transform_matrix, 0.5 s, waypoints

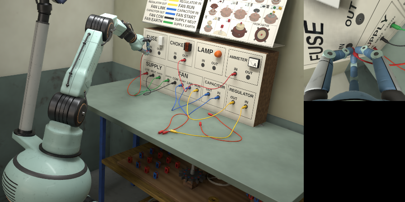R 681 318 230, 83 9 -55, -55 14 -82, 7, tips 0 -11 145, 10 4 146, -11 4 146. Base. Camera -693 -1108 630, 67 66 -34, 72 -69 7
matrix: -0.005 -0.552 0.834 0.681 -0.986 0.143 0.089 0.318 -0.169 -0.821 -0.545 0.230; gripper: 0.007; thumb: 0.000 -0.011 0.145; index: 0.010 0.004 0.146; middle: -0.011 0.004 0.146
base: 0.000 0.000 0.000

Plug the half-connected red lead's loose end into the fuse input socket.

matrix: -0.005 -0.552 0.834 0.687 -0.986 0.143 0.089 0.318 -0.169 -0.822 -0.544 0.231; gripper: 0.000; thumb: 0.000 -0.004 0.141; index: -0.006 -0.003 0.137; middle: 0.005 -0.004 0.137
